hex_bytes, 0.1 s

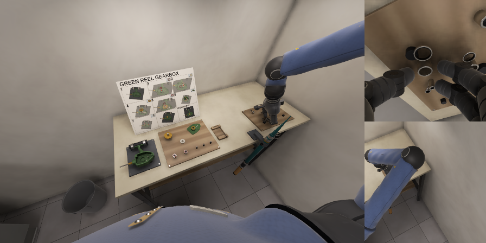R 537 555 507, 44 89 10, 7 -15 99, 30, tips 0 -27 177, 15 26 178, -15 25 178. Base. Camera 591, 0 76 65, 100 0 0

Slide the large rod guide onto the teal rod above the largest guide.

800800800800800800DE480081F8008007DB8008007E2801800800800
